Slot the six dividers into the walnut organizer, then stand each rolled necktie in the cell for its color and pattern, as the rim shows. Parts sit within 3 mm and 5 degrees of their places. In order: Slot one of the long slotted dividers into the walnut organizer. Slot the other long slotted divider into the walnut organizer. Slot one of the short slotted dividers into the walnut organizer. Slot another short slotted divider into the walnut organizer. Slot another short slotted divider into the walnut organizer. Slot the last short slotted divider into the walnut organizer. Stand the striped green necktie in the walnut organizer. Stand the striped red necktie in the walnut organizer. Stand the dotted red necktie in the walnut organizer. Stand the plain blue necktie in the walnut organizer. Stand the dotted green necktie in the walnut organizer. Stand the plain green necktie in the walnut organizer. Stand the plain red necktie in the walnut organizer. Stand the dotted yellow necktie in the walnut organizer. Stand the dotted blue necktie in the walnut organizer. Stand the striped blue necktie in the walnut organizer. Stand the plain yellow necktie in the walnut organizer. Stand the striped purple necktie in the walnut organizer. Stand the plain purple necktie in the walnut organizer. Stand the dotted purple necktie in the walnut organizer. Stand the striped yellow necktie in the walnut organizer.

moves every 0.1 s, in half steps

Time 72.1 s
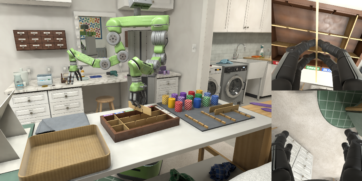C515 R354590660500600500472500404126t518426647i518574647m482574647r482426647e427551658 L494599518507599492416502446000t518507647i518493647m482493646r482507646e524548591

L445522493496522500500
L473524497497512501500
L494516498
hold
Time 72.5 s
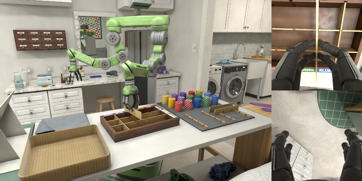C515 R354590660500600500473500404126t518426647i518574647m482574647r482426647e428551658 L486604516507599490410502456000t518507647i518493647m482493646r482507646e520549589

hold
L503498502
hold
hold
hold
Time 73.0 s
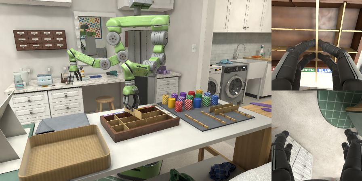C515 R354590660500600500472500404126t518426647i518574647m482574647r482426647e427551658 L486604516507599490410501455000t518507647i518493647m482493646r482507646e520549590

L504498500
Le502474504
Le502474504
hold
